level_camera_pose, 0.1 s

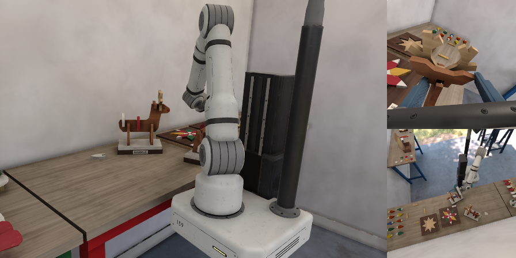R 124 247 1359, 52 28 81, 81 -45 -37, 79. Base. Camera 490, 1 26 97, 100 -5 0
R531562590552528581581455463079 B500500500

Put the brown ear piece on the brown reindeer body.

R531563590552528581581455463069
